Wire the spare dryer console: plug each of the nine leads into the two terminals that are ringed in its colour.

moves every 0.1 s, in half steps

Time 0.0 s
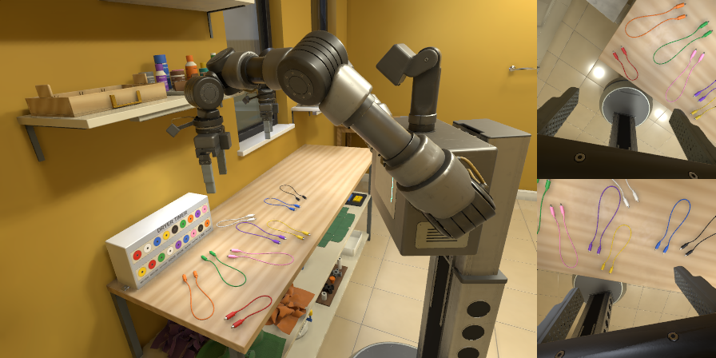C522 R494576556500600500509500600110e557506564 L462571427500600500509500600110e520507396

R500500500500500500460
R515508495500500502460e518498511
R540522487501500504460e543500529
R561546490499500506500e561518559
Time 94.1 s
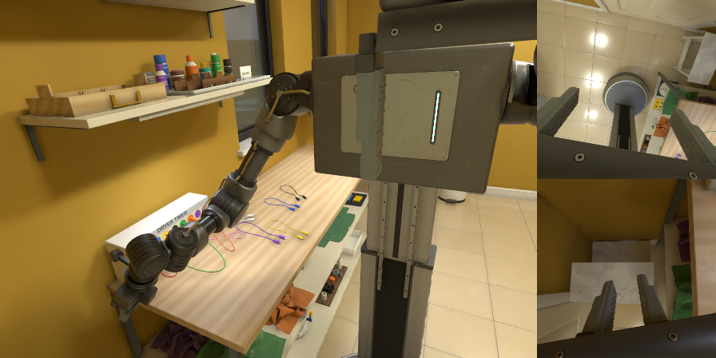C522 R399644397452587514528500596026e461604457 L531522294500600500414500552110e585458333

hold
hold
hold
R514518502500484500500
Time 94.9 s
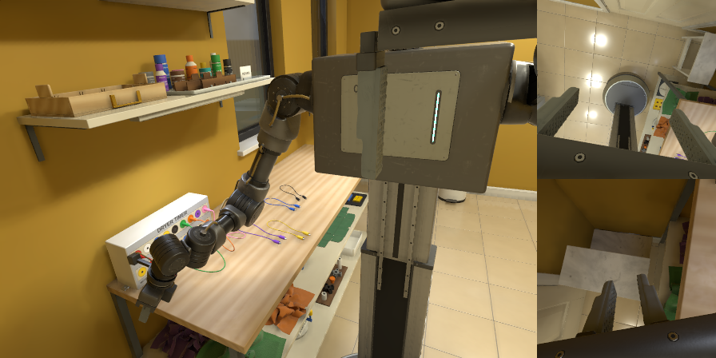C522 R408653406452587505510500600026e474610469 L531522295500600500414500551110e585458333

R564564601500492500500
R565556599500482500500
R567542594500470500500
R563524587500460500500e661510540
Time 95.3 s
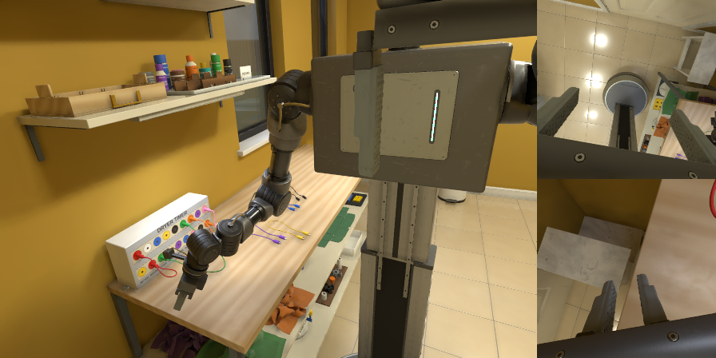C522 R422665426452588498497500600026e499613486 L531522295500600500414500552110e585458333

R555510576502452500500e646504510
R553504572502448500500e611498499
R557504574502442500500
R561504575502438498500
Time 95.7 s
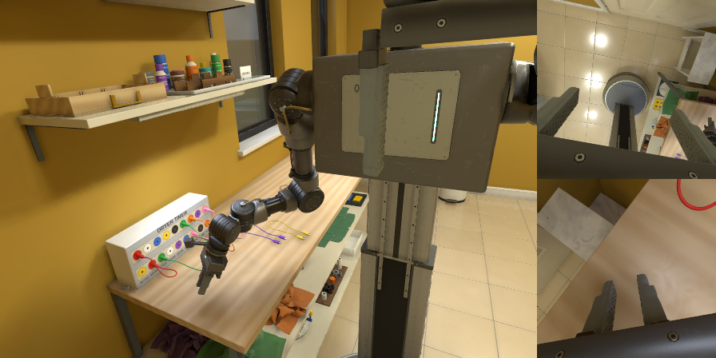C522 R434666442455588482461499592026e523612490 L532522295500600500414500552110e585458333

R568504580502432498500
R576502591499424496500
R581502596499420496500
R583500598502418498500
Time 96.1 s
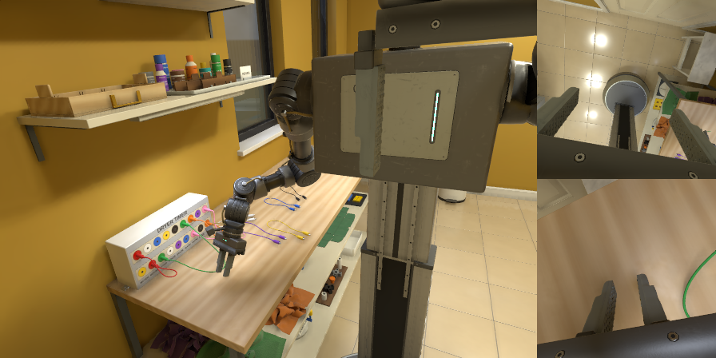C522 R449667461472588463420500560026e524597515 L531521296500600500414500552110e584458333

R581500596502420500500e488416585
R582502600502418500500e482418574
R584502601502418500500e476424563
R584502603502418500500e479442544
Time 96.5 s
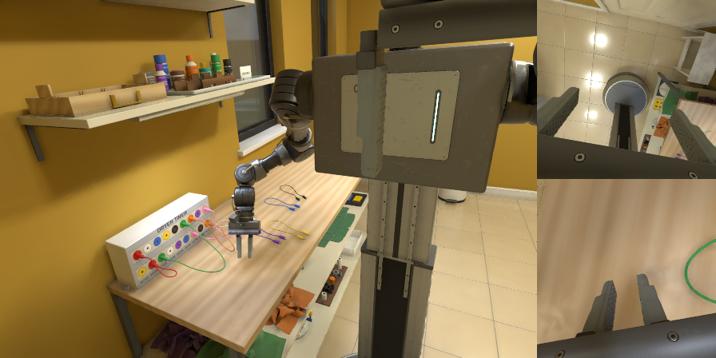C522 R467667481497589455400499505026e521580530 L531522295500600500414500552110e585458333

R582500604502420500500e477450534
R583500606502420500500e471446533
R580500600502424500500e469444532
R572500593502430500500e472450527
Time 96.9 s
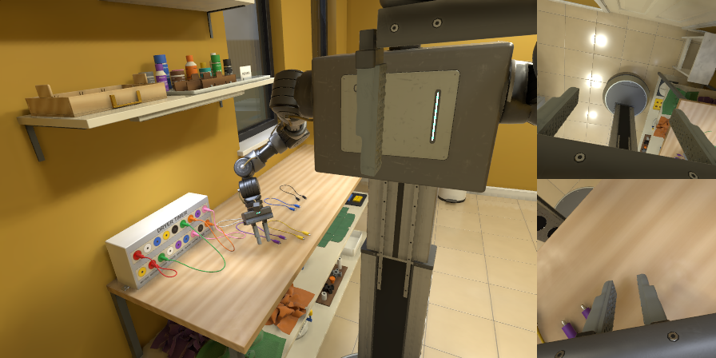C522 R484667503522589461413500451026e516568537 L531521295500600500414500552110e585457332

R558500577502442500500e483466517
R543502560502454502500e497486507
R526502534500472502500e504498501
R513500514500488500500e502500500
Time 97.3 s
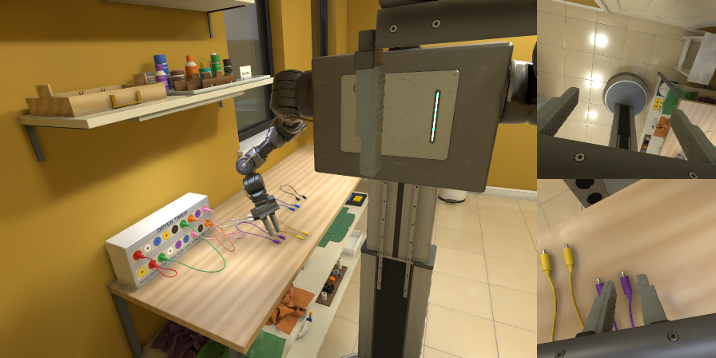C522 R493667515533590471434499425026e515564540 L531521295500600500414500552110e585458333

hold
hold
hold
R500516500502498500500
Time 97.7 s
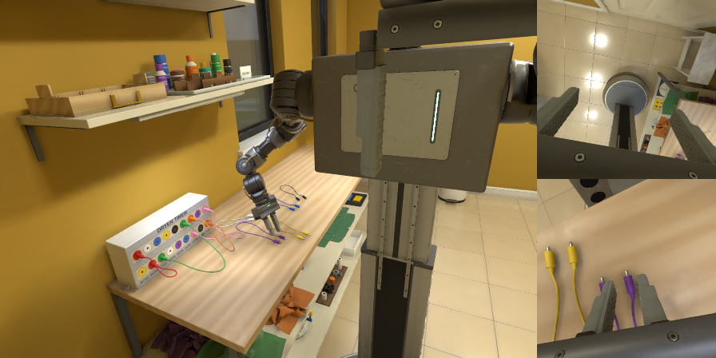C522 R494667516533590471435500424026e515564540 L531522295500600500414500552110e585457332

R498532500
R498542498500496500500
R498544498500494500500
R500536500
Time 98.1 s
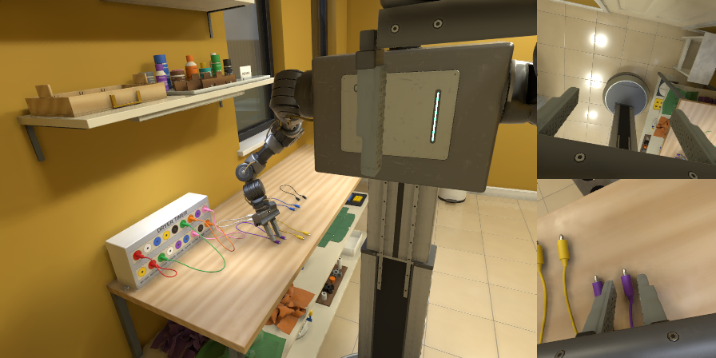C522 R493675516534590472437500422026e511569537 L531521295500600500414500552110e585457332

R500524500500498500500
R500512500500498500500
hold
hold
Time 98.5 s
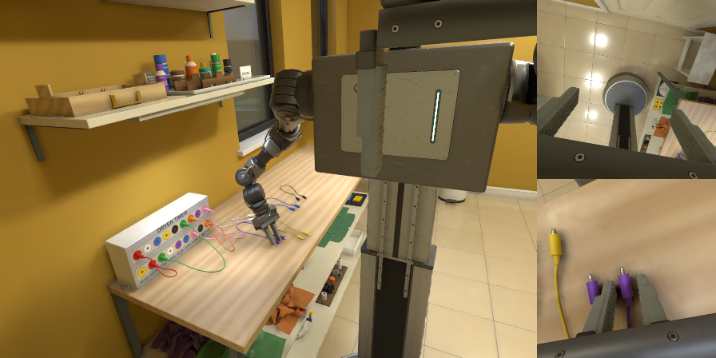C522 R493678516535590473438500421026e510571536 L532522295500600500414500552110e585457332

hold
hold
R500502500500500500474
hold
hold
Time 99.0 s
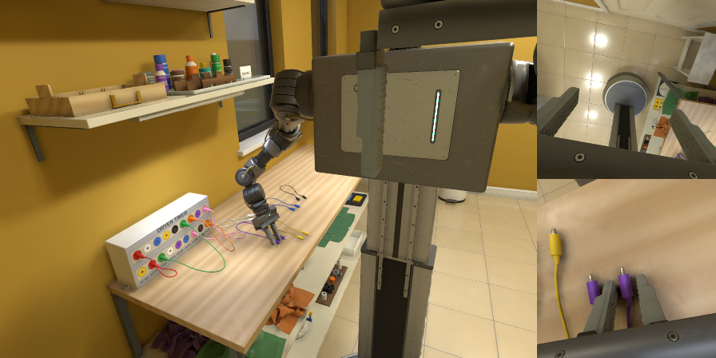C522 R493678516535590473438500421017e510571536 L532522295500600500414500552110e585457332

hold
hold
hold
R498486498500502500500
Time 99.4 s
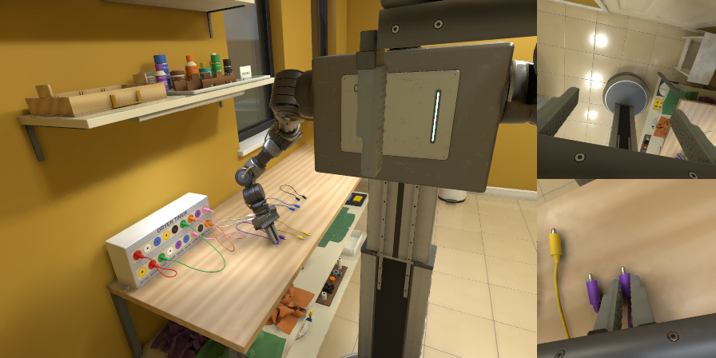C522 R493678516535590473438500421011e510571536 L531522295500600500414500552110e585457332

R493456497500504500500
R476432488500520500500
R447432472498548500500e522480510
R423444462498568500500e522500500
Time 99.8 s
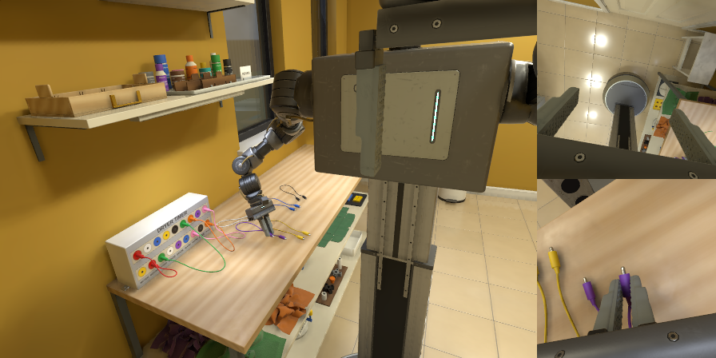C522 R486665512527590466422500437011e513566539 L531522295500600500414500552110e585457333

R414458460500578500500e521512494
R411468462500578500500e520522488
R411472462498578500500
R411474462498578500500
